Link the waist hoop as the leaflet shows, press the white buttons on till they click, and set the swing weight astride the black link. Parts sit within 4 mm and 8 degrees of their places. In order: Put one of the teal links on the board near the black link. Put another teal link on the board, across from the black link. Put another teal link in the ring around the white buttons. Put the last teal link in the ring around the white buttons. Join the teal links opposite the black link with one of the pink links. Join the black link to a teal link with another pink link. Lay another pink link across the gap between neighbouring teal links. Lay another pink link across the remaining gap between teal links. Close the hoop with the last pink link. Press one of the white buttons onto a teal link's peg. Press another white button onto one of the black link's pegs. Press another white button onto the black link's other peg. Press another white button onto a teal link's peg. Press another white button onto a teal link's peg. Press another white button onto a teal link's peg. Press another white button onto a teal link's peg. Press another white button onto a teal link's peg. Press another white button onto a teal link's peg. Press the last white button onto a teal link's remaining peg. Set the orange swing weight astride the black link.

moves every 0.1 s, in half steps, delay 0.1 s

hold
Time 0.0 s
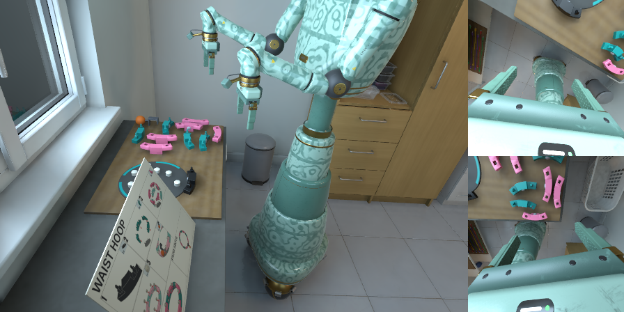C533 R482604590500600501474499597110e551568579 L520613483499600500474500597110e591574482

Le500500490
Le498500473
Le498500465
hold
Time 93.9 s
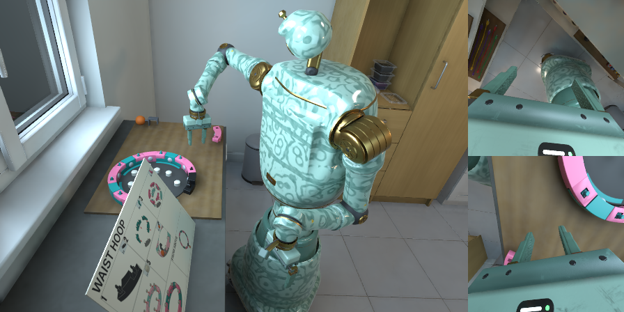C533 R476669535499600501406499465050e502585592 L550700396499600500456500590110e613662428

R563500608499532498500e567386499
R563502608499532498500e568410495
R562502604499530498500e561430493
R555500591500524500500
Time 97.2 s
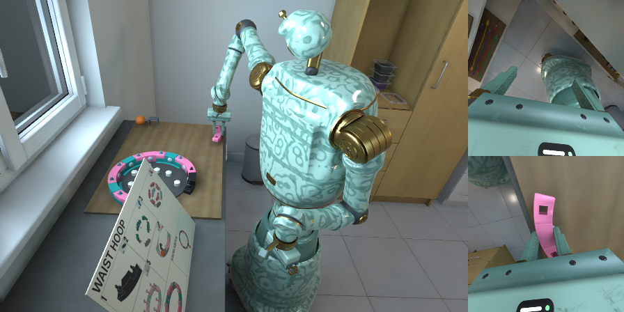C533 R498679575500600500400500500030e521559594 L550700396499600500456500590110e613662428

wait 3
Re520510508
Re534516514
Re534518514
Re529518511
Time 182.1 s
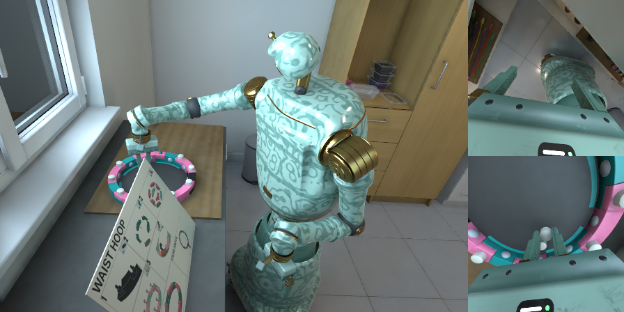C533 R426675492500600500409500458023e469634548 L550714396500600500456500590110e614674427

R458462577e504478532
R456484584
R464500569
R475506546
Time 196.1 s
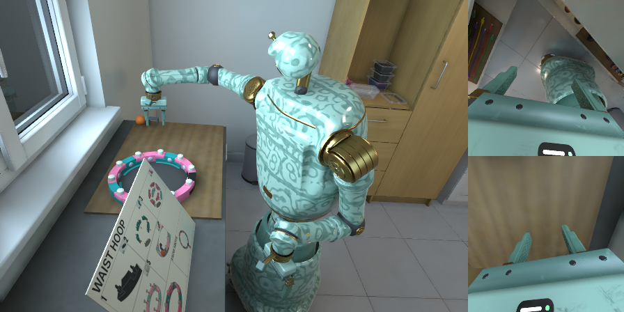C533 R423664564500600500401500484061e492608586 L551713396500600500456500590110e614674427

R460500616502518499500
R462502614503518501500
R469508597503516501500
R474516576503512501500
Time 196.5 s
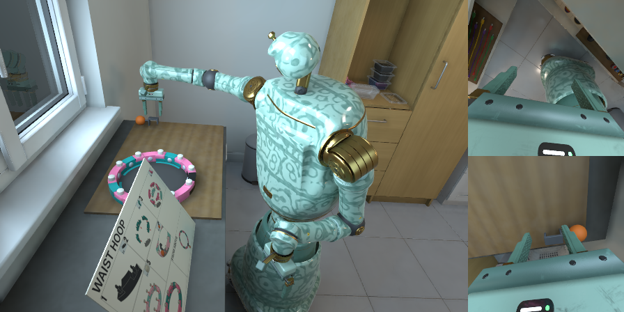C533 R415664590500600499400500498061e488612582 L550713396500600500456500590110e614674427

R485520545503508501500
R492520520
R496516506
R498510501
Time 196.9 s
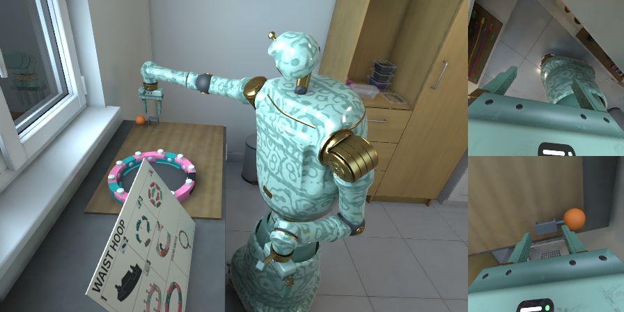C533 R413668598500600499400500503061e481616576 L551713396500600500456500590110e614674427

hold
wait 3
R500500500
hold
hold
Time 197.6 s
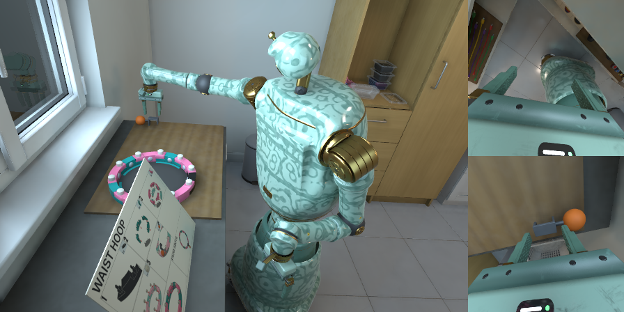C533 R412669598500600500400500503061e481616576 L550713396500600500456500590110e614674427

hold
R503510501
R505522503500502500500
R504528501
R502528499
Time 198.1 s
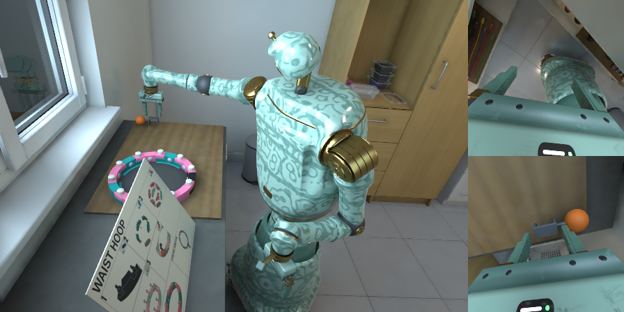C533 R413672599500600500400500503061e481617576 L550713396500600500456500590110e614674427

R502522499
R500514500
R500506500
hold
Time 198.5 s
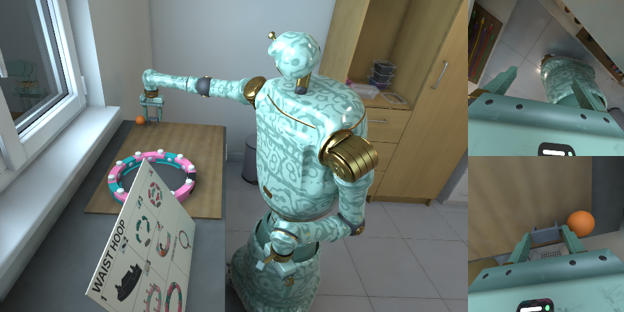C533 R413677599500600500400500503061e481619575 L551713396500600500456500590110e614674427

hold
R502498499500500500460
R502498499500500500460
R500500500500500500460
R500500500500500500490
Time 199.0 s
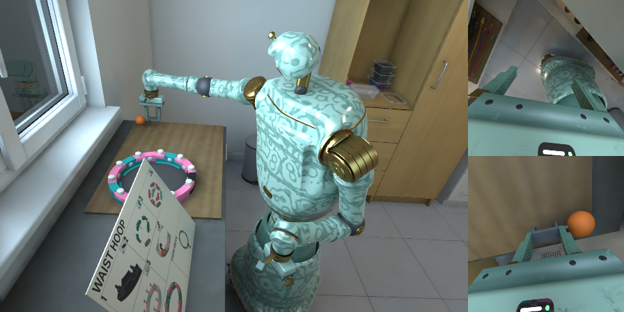C533 R413677599500600500400500503050e482619575 L550713396500600500456500590110e614674427

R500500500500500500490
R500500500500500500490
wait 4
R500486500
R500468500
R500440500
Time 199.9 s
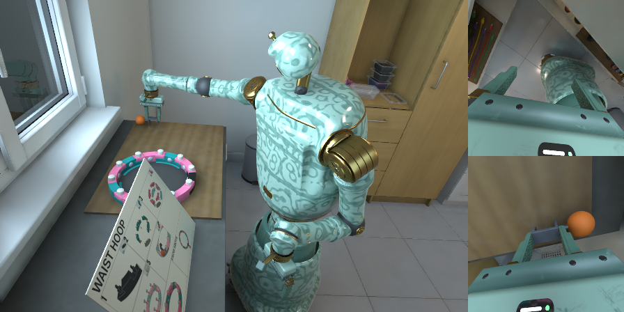C533 R413676599500600500400500503050e481619575 L550714396500600500456500590110e614674427

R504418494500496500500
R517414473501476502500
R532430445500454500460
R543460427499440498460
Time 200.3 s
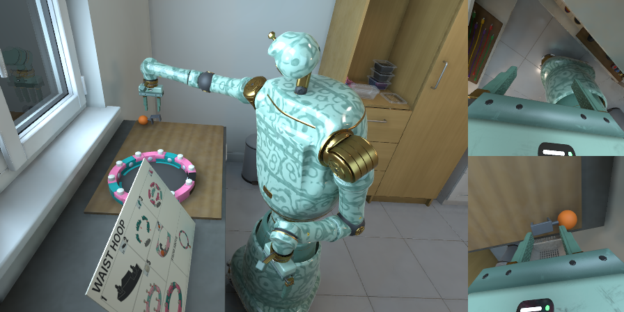C533 R414661596499600501400499496043e485613580 L550714396500600500456500590110e614674427

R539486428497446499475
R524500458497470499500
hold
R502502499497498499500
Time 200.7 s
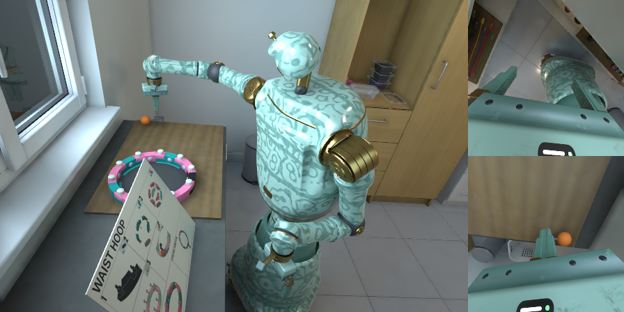C533 R421656583499600501407500462000e493605587 L551714396500600500456500590110e614674427

hold
R502498499500500500540
R500504506500502500540
R499514517500506500540
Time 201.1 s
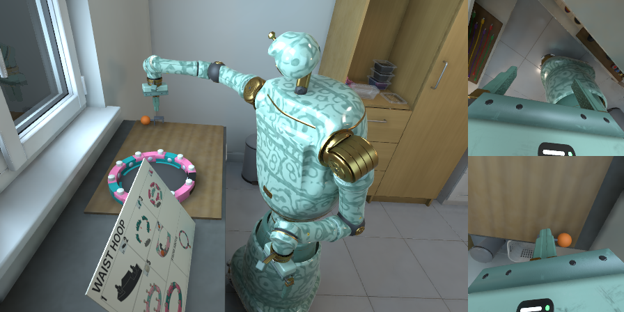C533 R421656583500600501408500462000e493605587 L551713396500600500456500590110e614674427

R497526535500514500529
R494538552500524500500
R494546559500528500500
R493544557500528500500
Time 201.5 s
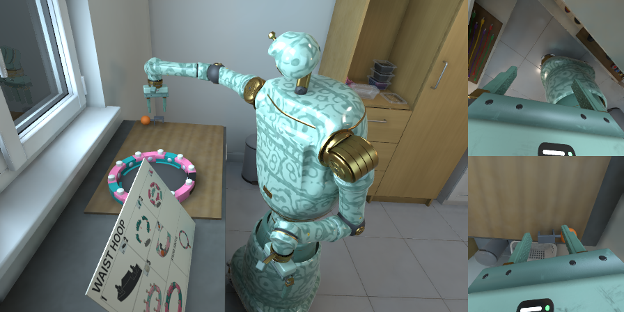C533 R420661590500600500404500472060e492607586 L551713396500600500456500590110e614674427

R494534546500522500500
R497520528500512500500
R499512517503506501500
R499506511
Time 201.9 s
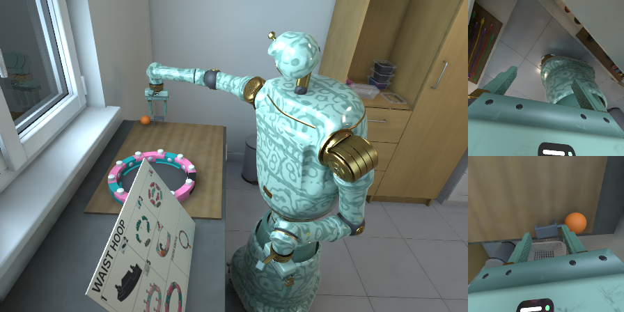C533 R419669600500600499401500487060e489613583 L550713396500600500456500590110e614674427

hold
R500500500500500500500
hold
hold
hold
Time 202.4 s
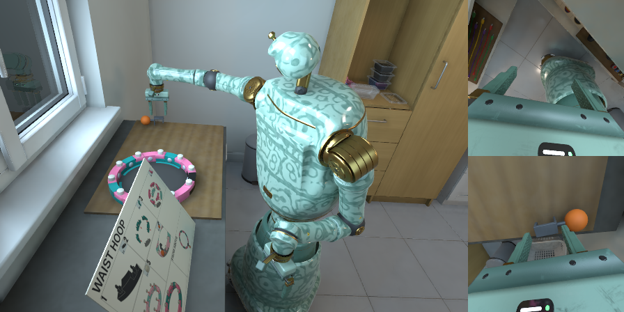C533 R419670602500600500401500488060e489613583 L551713396500600500456500590110e614674427

R501510502500502500500
R503520501
R502524499500502500500
R500524500
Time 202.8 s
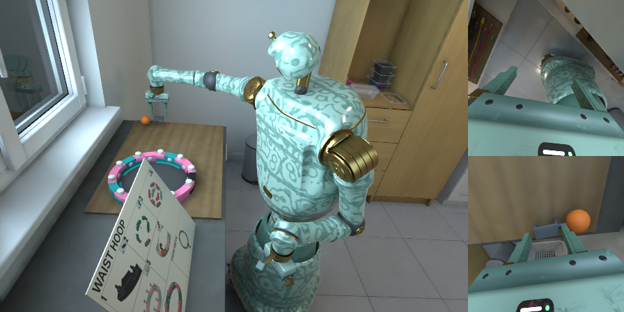C533 R419673602500600500401500489060e489614583 L550713396500600500456500590110e614674427

R500518500
R500510500
R500504500
hold
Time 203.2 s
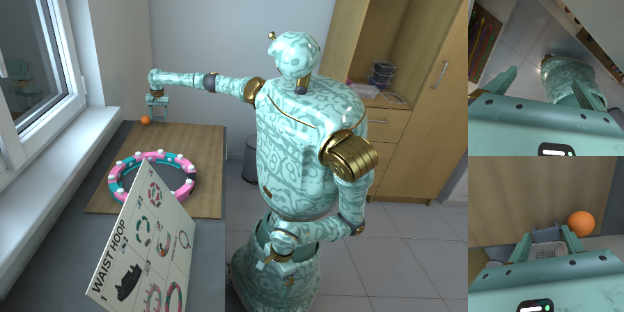C533 R419677602500600500401500489060e489616582 L551713396500600500456500590110e614674427

hold
R502498499500500500460
R502498499500500500460
R500500500500500500460
R500500500500500500490
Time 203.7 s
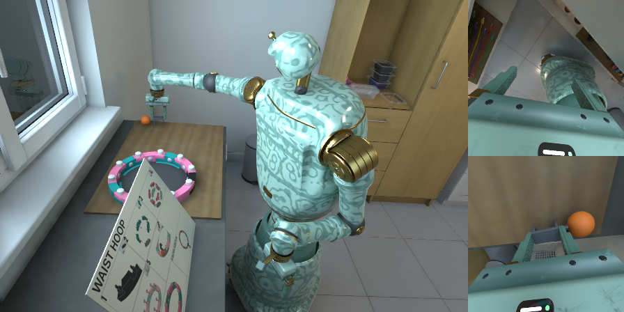C533 R419677602500600500401500489049e489616582 L550713396500600500456500590110e614674427

R500500500500500500490
R500500500500500500490
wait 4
R500490500
R500480500
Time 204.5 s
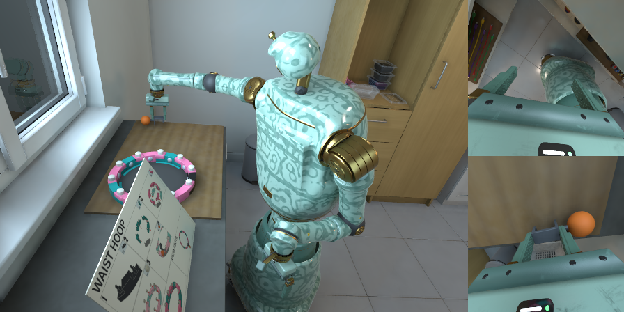C533 R419677602500600500401500489050e489616582 L551713396500600500456500590110e614674427

R500462500
R502446499
R505426496500494500500
R508420485498486501500
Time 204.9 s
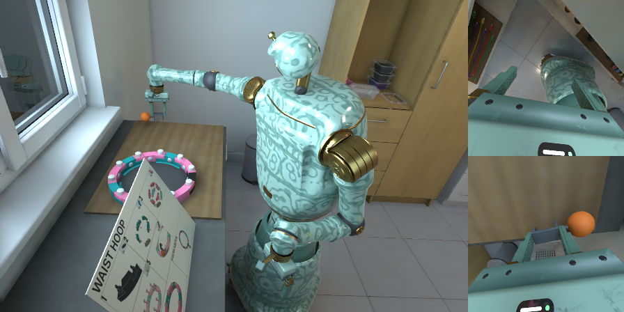C533 R419670602500600500401500490050e489613583 L550713396500600500456500590110e614674427

R518434458499468503500
R532456431501450502500
R541476413500438500500
R544490410497436499500e532434513
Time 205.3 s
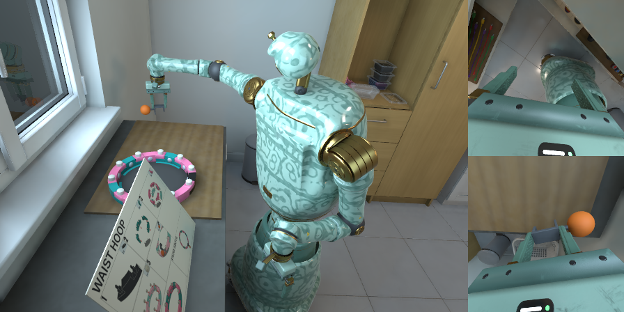C533 R423657593500600501406500467050e495600588 L550713396500600500456500590110e614674427

R544498410496436499500
R544498410496436501500
R543498408498434501500
R541496408498434501500
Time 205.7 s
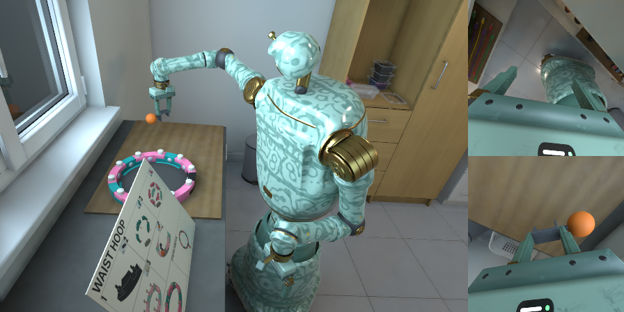C533 R432656574500600500432500427050e501589591 L550713396500600500456500590110e614673427

R540496411498434501500
R542496410498434501500
R543498408498434501500
R542498410498436501500
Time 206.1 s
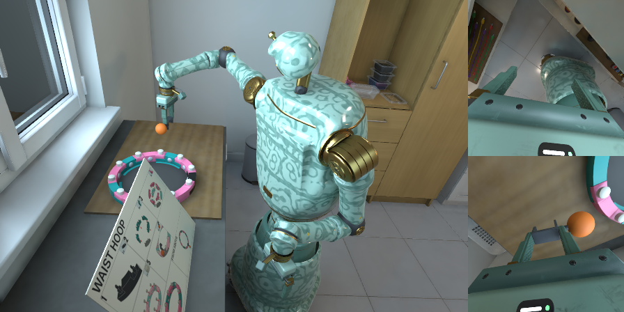C533 R441656554500600501475501403050e502589591 L550713396500600500456500590110e614673427

R540498411498434501500
R540496411497434499500
R539496409497436499500
R539498409498436501500
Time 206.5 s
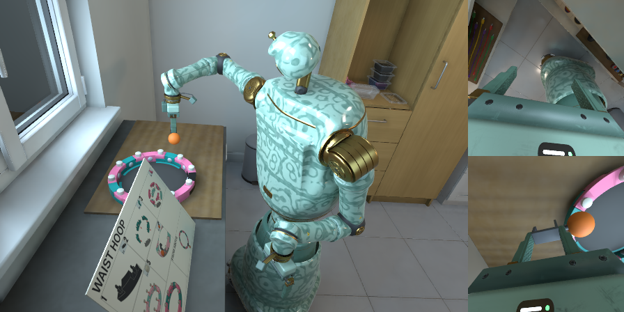C533 R450656535500600501525501403050e497598589 L551713396500600500456500590110e615673427

R540498411498436501500
R542496410498436501500
R541498408497436499500
R542498410499436498500
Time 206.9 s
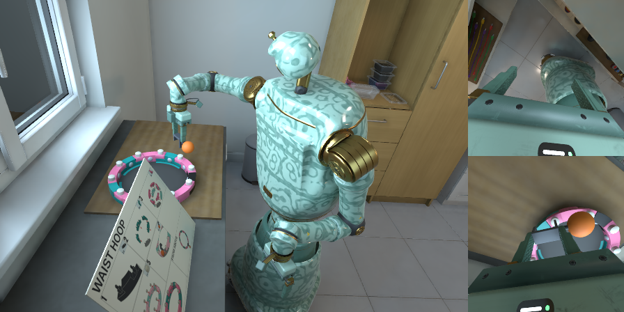C533 R459656516499600501567501426050e486616580 L550713396500600500456500590110e614673427

R542498410500434500500
R542498410498436501500e444510426
R541500415497440499500e450500426
R538504422497446499500e459504427
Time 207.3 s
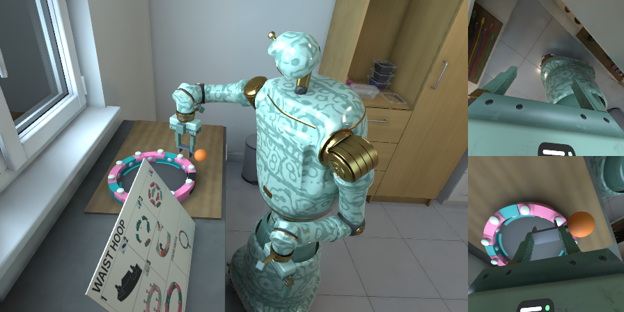C533 R467656496499600501594501467050e473624563 L551714396500600500456500590110e614674427

R529520440499460498500e476518445
R519534462499476498500
R511534482497488499500
R504524494
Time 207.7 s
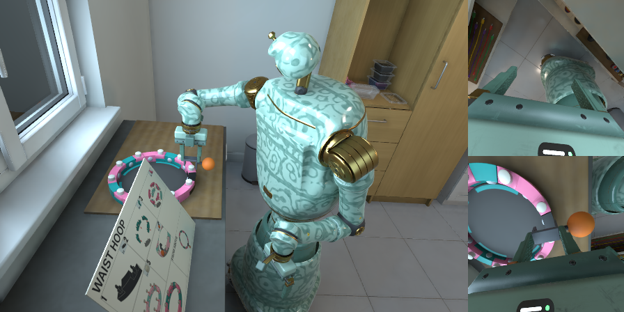C533 R473660483499600501600501498050e467627550 L550714396500600500456500590110e614674427

R500514500499500498500
R501508502
hold
hold
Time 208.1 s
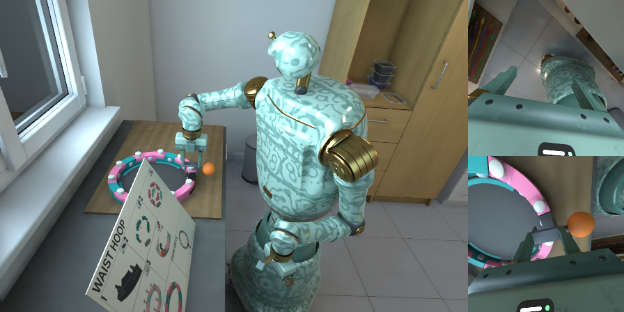C533 R474665482500600500600500500050e469631550 L550714396500600500456500590110e614674427

hold
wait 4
R502506499
R504514499
R502522499
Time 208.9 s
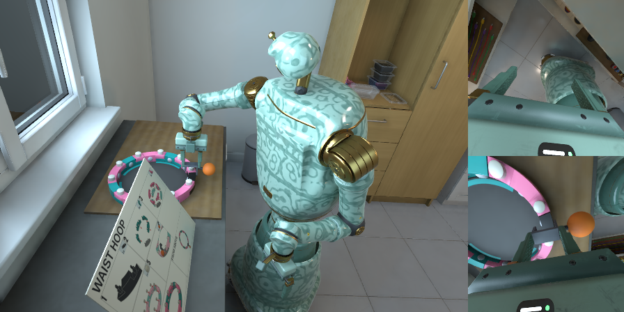C533 R474665482500600500600500500050e469632550 L550713396500600500456500590110e614674427

R502528499501500497500
R502532499502502499500
R500532500
R500528500
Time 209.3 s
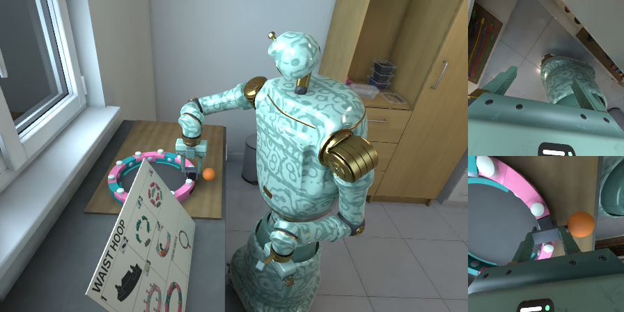C533 R474672482500600501600500500050e472636550 L550714396500600500456500590110e614674427

R500522500
R500514500
R500506500
R502502499
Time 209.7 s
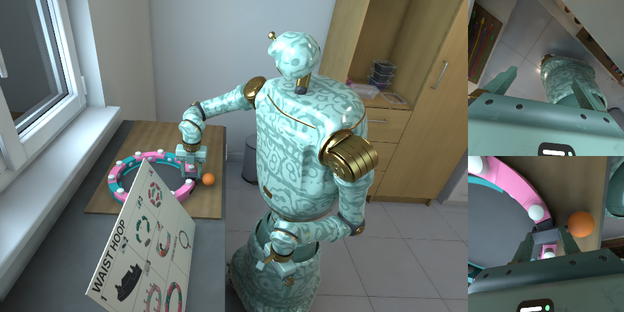C533 R474677482500600501600501499050e474640551 L550714396500600500456500590110e614674427

hold
hold
R500500500500500500510
R500500500500500500508
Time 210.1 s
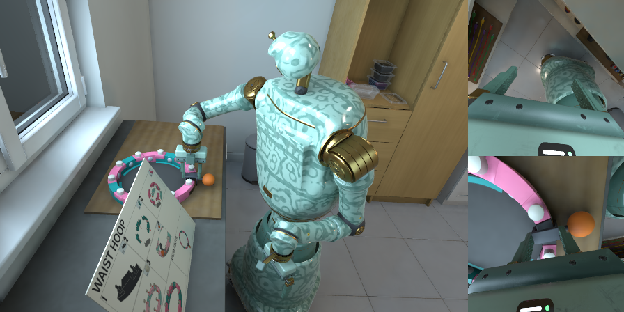C533 R474678482500600501600500499050e474641551 L550714396500600500456500590110e614674427

hold
hold
hold
hold
R503486501
